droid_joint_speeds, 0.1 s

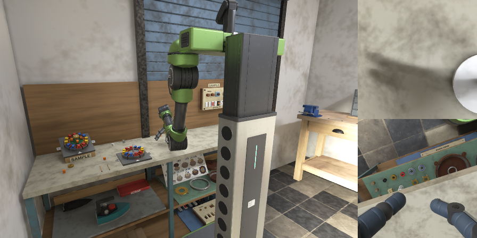R joints 43 -7 138 -35 -106 -137, 267 -478 98, 0 0 -100, 24 97 1, 66, tips 0 -21 146, 12 104 128, -12 21 147. L joints -13 12 105 25 -97 105, 559 93 36, 23 20 -95, 0 -98 -20, 126, tips 0 75 145, 12 -74 147, -12 -74 147. Torso joints 581. Base. Camera -701 689 519, 85 -48 -23, -50 -87 -1

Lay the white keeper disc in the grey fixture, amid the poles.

[0.00, 0.00, 0.00, 0.00, 0.00, 0.00, 0.48, 0.000, 0.000, 0.000, 0.000, 0.000, 0.000, 0.000, 0.000, 0.000, -0.50, -0.13, 0.17, -0.18, 0.13, 0.43, 0.00, 0.000, 0.000, 0.000, 0.000, 0.000, 0.000, 0.000, 0.000, 0.000, 0.000, 0.000, 0.000, 0.00]
